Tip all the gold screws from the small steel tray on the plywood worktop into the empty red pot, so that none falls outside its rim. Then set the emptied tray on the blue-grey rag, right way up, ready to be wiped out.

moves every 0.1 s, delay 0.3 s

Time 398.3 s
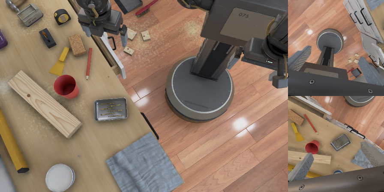C573 R469663345500600500595500470110e492600405 L576654314500600500405500530110e643590344

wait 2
R498501502500498500500
R493503506499496501500
R488506510498492501500
R483509514498489501500
R479512517497486501500
R476516520497483502500
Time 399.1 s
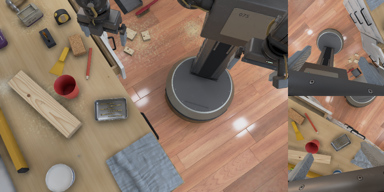C573 R467664347499600499597500475110e491600407 L576654314500600500405500530110e643590344

R474521522496479503500 L501500500
R473526523496476504500
R473531523495473504500
R473535522495470505500
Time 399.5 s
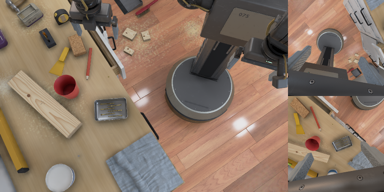C573 R458670354498600494600502497110e485605416 L576654314500600500405500530110e643590344

R475541519495466506500
R478545515495464507500
R482549510495462508500
R485551504495460510500e478545524
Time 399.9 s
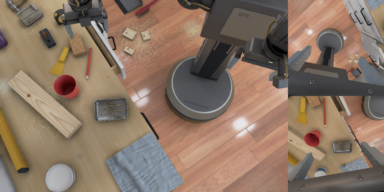C573 R448683362496599486593509535110e477616429 L576654314500600500405500530110e643590344

R490552498495458512500e478548520
R495552491495456513500e479549516
R501552484494455514500e481548512
R506550477494455516500e482548507
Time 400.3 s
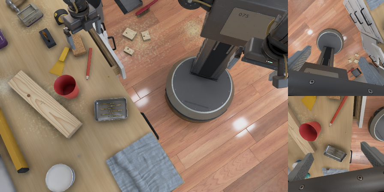C573 R442702365494597477562522576110e468633439 L576654314500600500405500530110e643590344

R512546471493455518500e483548500
R517541465493455519500e484547494
R522537461493455520500e485545489
R527532458493456521500e486543484
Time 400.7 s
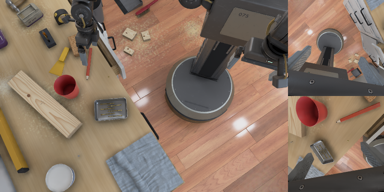C573 R444722357492593464503536593110e461652441 L576654314500600500405500530110e643590344

R531525456493458522500e487538480
R534519456492460523500e488535477
R534514457492462523500
R535509459492465522500
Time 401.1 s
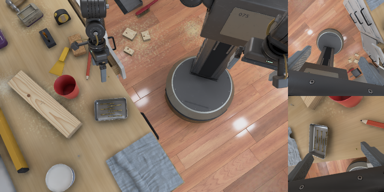C573 R453734341493587451443536573110e455669436 L576654314500600500405500530110e643590344

R534506463493468521500
R534502467493471521500
R531499470494474520500e496514476 Le500500501
R529498475494478518500e497511478
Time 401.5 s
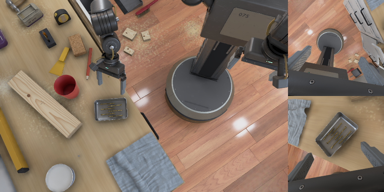C573 R465739327494580441411522539110e453677429 L576654314500600500405500530110e643590344

R524496478495482515500e497506480
R520497484496485512500e498504485
R516496487497488510500
R512498491497491507500
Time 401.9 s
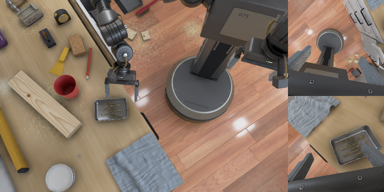C573 R477739315495573432400497504110e451684417 L576654314500600500405500530110e643590344

R507498495498495504500
hold
hold
hold
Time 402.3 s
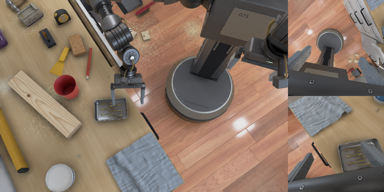C573 R482738312497570429401486491110e451685413 L576654314500600500405500530110e643590344

R499505499500500500460
R497512498500500500460
R495522498501500500460
R495528498500500500460
R496527499500500500460
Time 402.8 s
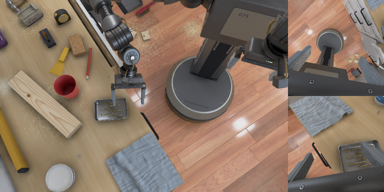C573 R482738311497570428401486491110e451685413 L576654314500600500405500530110e643590344

R498520500500500500460
R499510500500500500460
R500504500500500500472
R500500500
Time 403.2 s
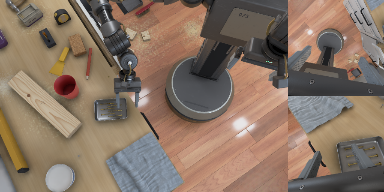C573 R480748310497570429401486491055e451688414 L576654314500600500405500530110e643590344

hold
hold
hold
R501499500
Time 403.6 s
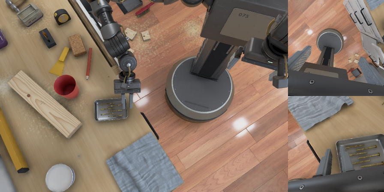C573 R480750311497570429401486491020e451688414 L576654314500600500405500530110e643590344

hold
R501499499
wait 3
R500504500
R499509500
R498516500
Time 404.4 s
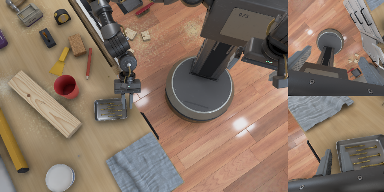C573 R480749310497570429401486491020e451689414 L576654314500600500405500530110e643590344

R497519500
R498519501
R498516501
R499510500
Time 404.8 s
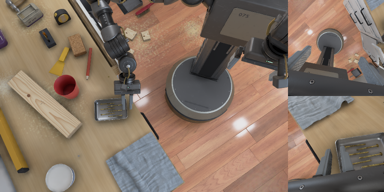C573 R480753310497570429401486491020e451690414 L576654314500600500405500530110e643590344

R500506500
hold
R500501500
hold
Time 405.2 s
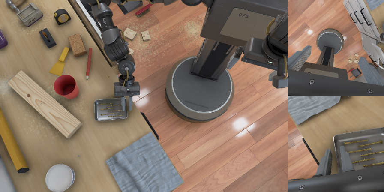C573 R479759310497570429401486491020e451692414 L576654314500600500405500530110e643590344

R500500500500500500480
hold
hold
hold
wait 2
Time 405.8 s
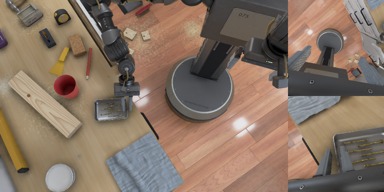C573 R479759310497570429401486491012e451692414 L576654314500600500405500530110e643590344

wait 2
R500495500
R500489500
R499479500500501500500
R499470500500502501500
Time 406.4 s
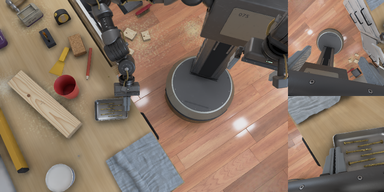C573 R479759310497570429401486491002e451692414 L576654314500600500405500530110e643590344

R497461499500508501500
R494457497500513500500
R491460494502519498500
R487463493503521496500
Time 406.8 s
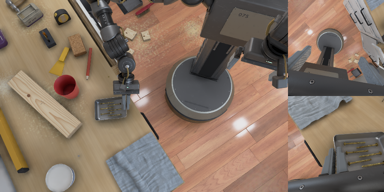C573 R478749310494570429401486495005e451689414 L576654314500600500405500530110e643590344

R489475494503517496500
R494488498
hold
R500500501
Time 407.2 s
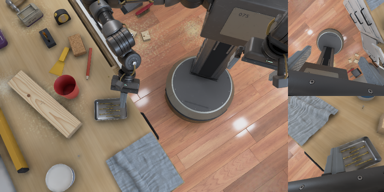C573 R474735308481572434402490518000e451686403 L576654314500600500405500530110e643590344

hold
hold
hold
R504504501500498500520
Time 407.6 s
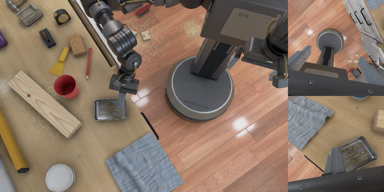C573 R474734308479573435403491520000e451686401 L576654314500600500405500530110e643590344

R508509504499495501500
R511515505499489502500
R512520505498484503500
R510525503498481503500
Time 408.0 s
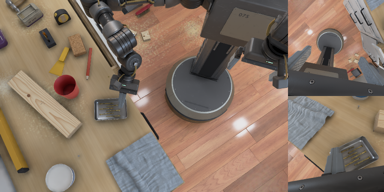C573 R475736308481573434402490518000e451686402 L576654314500600500405500530110e643590344

R507530503498482502500
R503533502498488502500
R500535501
R499531501
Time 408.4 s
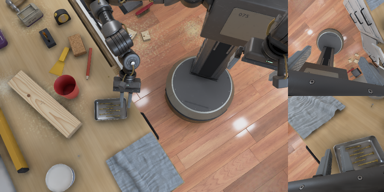C573 R479744310491571430401487499020e451688409 L576654314500600500405500530110e643590344

R498525500
R499516500
R499510500
hold
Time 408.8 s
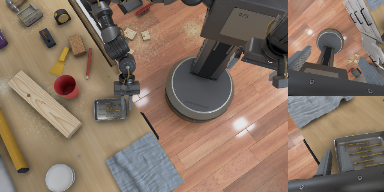C573 R479757310496570429401486492020e451692414 L576654314500600500405500530110e643590344

hold
hold
R501500500500500500480
hold
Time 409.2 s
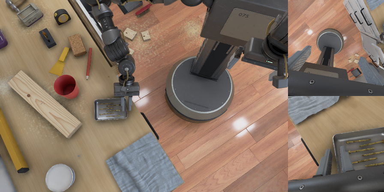C573 R478760310496570429401486492020e452693414 L576654314500600500405500530110e643590344

hold
hold
hold
hold
R500495500
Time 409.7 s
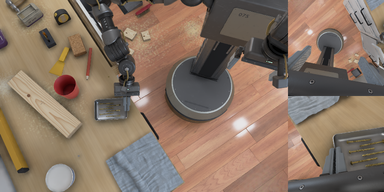C573 R479760310496570429401486492002e452693414 L576654314500600500405500530110e643590344

R500489500
R499478500500501500500
R499470500500502500500
R496461498500508500500
R494457496500513500500
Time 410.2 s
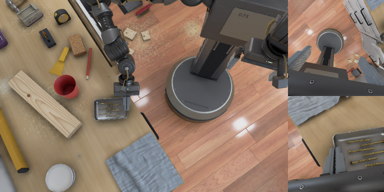C573 R478757310496570429401486492002e452692414 L576654314500600500405500530110e643590344

R490458494501519499500
R488462493503521497500
R485466493505522493500e499486457
R482469494506521490500e500479464
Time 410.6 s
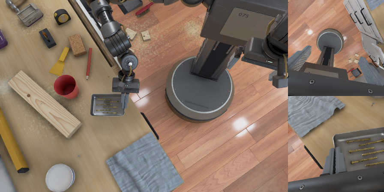C573 R476741309486571431401488507002e451688409 L576654314500600500405500530110e643590344

R480471497507521488500e501472474 Le500500500
R479473499506520486500e502472482
R477475500505520485500e502472490
R476479501504519485500e501477497
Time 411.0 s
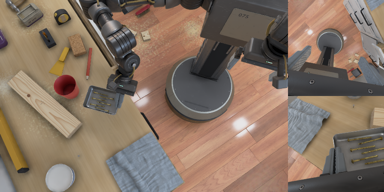C573 R471731307478576439405497530002e451684398 L576654314500600500405500530110e643590345

R475481502503519485500e501478501
R474483504502519485500e501482503
R473485506501520485500e500484509
R473487507500519485500e500486511
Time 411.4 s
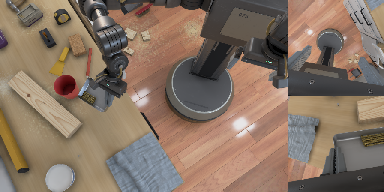C573 R461721307481585451419514557002e451672394 L576654314500600500405500530110e643590345

R473489509498517485500e500489515
R474490510498515486500e500492514
R478494511498511490500e500496513
R485496508499506495500e500498509
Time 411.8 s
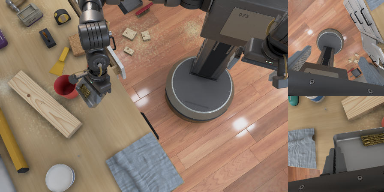C573 R451716310488589455440529574002e451667398 L576654314500600500405500530110e643590344

R492498505500502498500
hold
hold
R501499500
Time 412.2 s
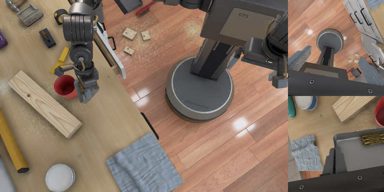C573 R444715313492589455451536580002e451666402 L576654314500600500405500530110e643590344

hold
R498498501500501498500
R495496501499501495500
R487494500497504490500e500498506
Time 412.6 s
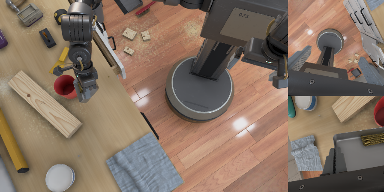C573 R444715313492589455451536580002e451666402 L576654314500600500405500530110e643590344

R477492499495507485500e500497503
R468490497493512482500e500498499
R462490496492517481500e500500496
R459491497491520481500e500502497
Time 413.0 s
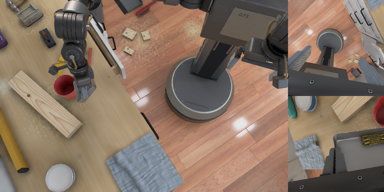C573 R439713313501588452460544580002e451665403 L576654314500600500405500530110e643590344

R459491501490521482500e500502502
R461491505489522482500
R462492509487523483500
R464495513486522483500
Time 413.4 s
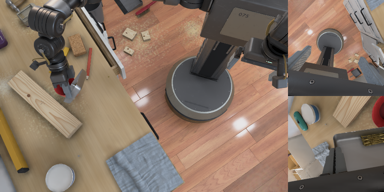C573 R424710312510580441493560580002e451666402 L576654314500600500405500530110e643590344

R466497518484522484500
R469499521483522485500
R471500525482523486500
R475501528481522487500
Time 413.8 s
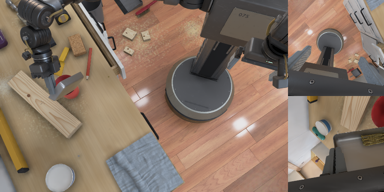C573 R410707316507566425529570565002e451671410 L576654314500600500405500530110e643590344

R480503530480521488500
R486505529479516489500
R490508527479510491500
R493508523482505493500
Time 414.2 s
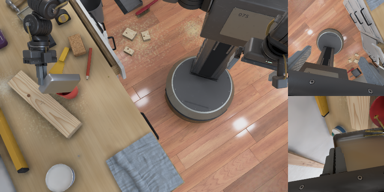C573 R399708326493546411557575534002e453678430 L576654314500600500405500530110e643590344

R495507516487502495500
R498504509492501497500
R500502503496500498500
hold
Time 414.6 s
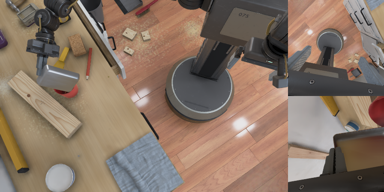C573 R396711335487525404567573510002e457681441 L576654314500600500405500530110e643590344

hold
hold
R501495498502500501500
R502491496505500502500
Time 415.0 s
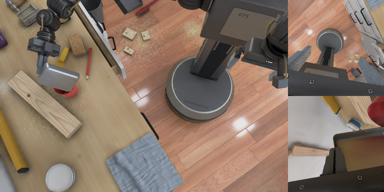C573 R396712335488522403569572508002e457682441 L576654314500600500405500530110e643590344

R505487490512499504500
R508487483518498507500
R515488473522496509500
R520492466524493510500
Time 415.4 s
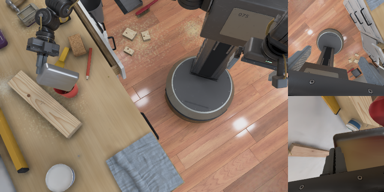C573 R396710334487528405567574513002e457681441 L576654314500600500405500530110e643590344

R526495459523490510500
R530498456522488511500
R533501455519487511500
R536502455517486510500
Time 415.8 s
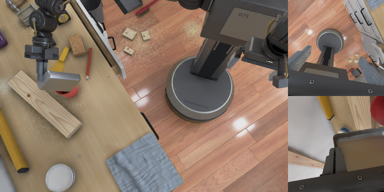C573 R401706324488550414556574536002e454678432 L576654314500600500405500530110e643590344

R538503455516486510500e499482444
R540505454515486511500
R541506455513486511500
R542508456512487511500
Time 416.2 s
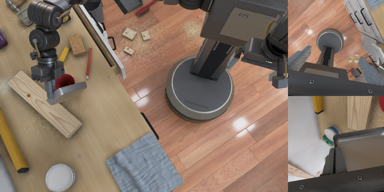C573 R416707305494570429534568565002e450672406 L576654314500600500405500530110e643590345

R543508457511487511500
R545509457511487511500
R545510459510487512500
R546511460510488512500
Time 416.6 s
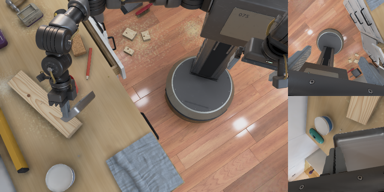C573 R432710288494580441511559580002e453667386 L576654314500600500405500530110e643590344

R546512460509488513500
R546514461509487514500
R546515463508487514500
R547516464508487514500e532493452
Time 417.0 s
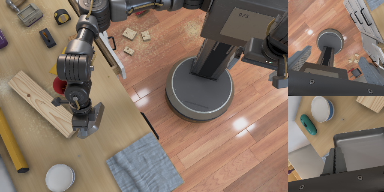C573 R449714273490586450489549587002e460664366 L576654314500600500405500530110e643590344

R547517465507487515500
R547517465506487516500
R547519467506487516500
R547520468505487516500
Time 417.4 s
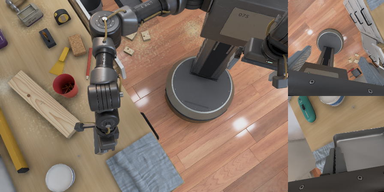C573 R466721259481588457465535587002e472662348 L576654314500600500405500530110e643590345

R546521470504486516500
R546523471504486517500
R544525474503486518500
R543527475502485520500
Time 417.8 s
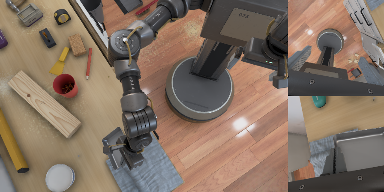C573 R484728246470586458444520581002e487663332 L576654314500600500405500530110e643590345

R541530478501485521500
R538534479501486520500
R534538481500488516500
R529540482499490512500
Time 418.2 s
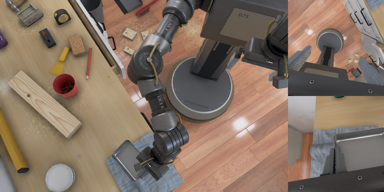C573 R500739236457578454427501568002e504669321 L576654314500600500405500530110e643590345

R519537487499493507500
R509530494
R502520499
R500512501
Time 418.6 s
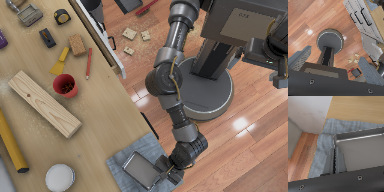C573 R512754230451570447419488558002e517680315 L576654314500600500405500530110e643590345

R499504500
R500502500
hold
hold
